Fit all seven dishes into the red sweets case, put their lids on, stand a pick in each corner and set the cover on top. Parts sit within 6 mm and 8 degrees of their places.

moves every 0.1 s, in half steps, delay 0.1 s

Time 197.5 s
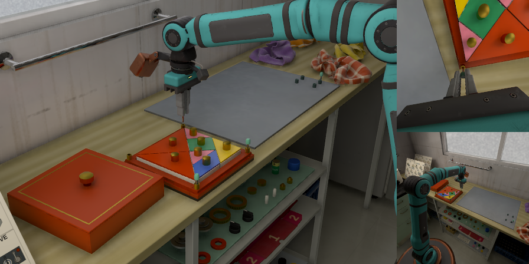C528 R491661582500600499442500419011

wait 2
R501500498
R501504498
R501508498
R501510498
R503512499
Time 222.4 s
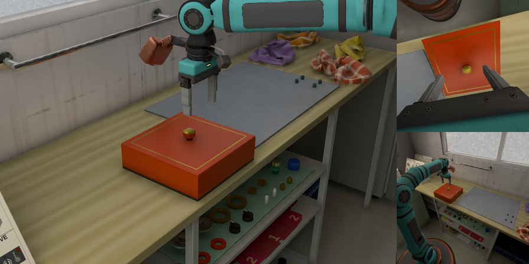C528 R505633539500600500440500420090

R566460474
R550478481
R536488487
R520496492
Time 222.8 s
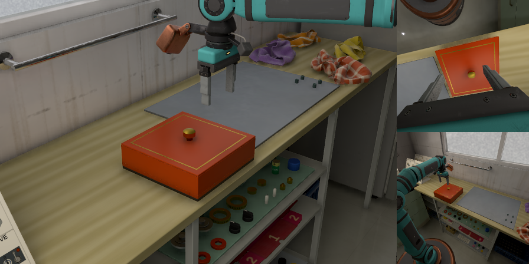C528 R515627535500600500440500420090

hold
hold
R503498499
hold
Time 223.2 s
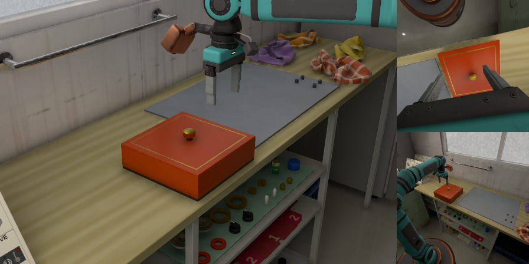C528 R516627535500600500440500420090

hold
hold
hold
hold
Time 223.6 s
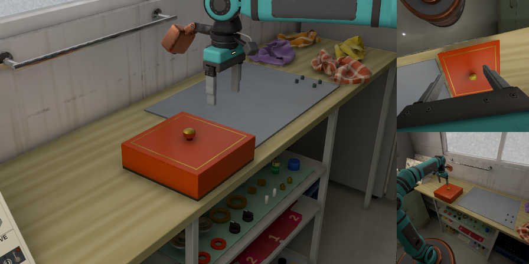C528 R516627535500600500440500420090

hold
hold
hold
hold
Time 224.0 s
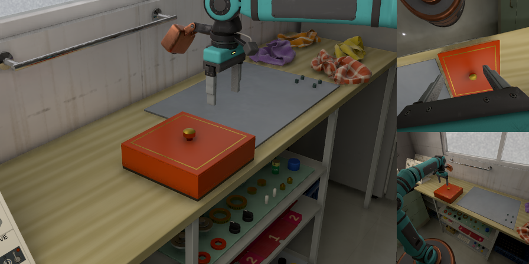C528 R516627535500600500440500420090

done
